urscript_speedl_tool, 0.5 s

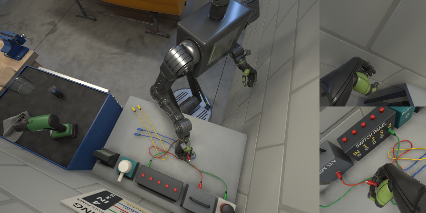R 100 901 60, 61 63 -48, -79 55 -27, 2, tips 17 34 106, 18 57 108, 6 45 62, -10 44 56, -22 42 50. L 504 873 496, -13 45 -89, -98 -18 5, 27, tips 15 -26 124, 21 -68 126, 4 -68 126, -12 -68 122, -28 -71 109. Base. Camera 954, -7 92 38, 100 7 0

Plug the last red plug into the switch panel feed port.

speedl(in_tool([0.038, 0.052, 0.013, -0.24, 0.18, 0.63]), a=5) # right
rq_move(255) # right
set_thumb([0.000, 0.000, 0.000]) # right
set_index([0.000, 0.000, 0.000]) # right
set_middle([0.000, 0.000, 0.000]) # right
set_ring([0.000, 0.000, 0.000]) # right
set_little([0.000, 0.000, 0.000]) # right
speedl(in_tool([0.000, 0.000, 0.000, 0.00, 0.00, 0.00]), a=5) # left
rq_move(184) # left
set_thumb([0.000, 0.000, 0.000]) # left
set_index([0.000, 0.000, 0.000]) # left
set_middle([0.000, 0.000, 0.000]) # left
set_ring([0.000, 0.000, 0.000]) # left
set_little([0.000, 0.000, 0.000]) # left
set_base([0.000, 0.000, 0.000])
